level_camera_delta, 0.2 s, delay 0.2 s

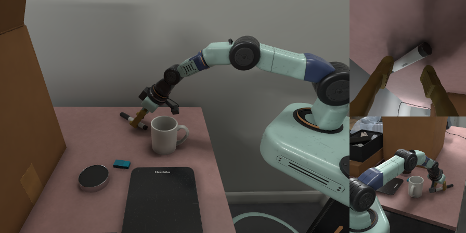R -118 431 631, -55 82 15, -26 0 -96, 44. Camera 464, 2 55 83, 100 -3 0

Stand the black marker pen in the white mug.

R500510501500500500500
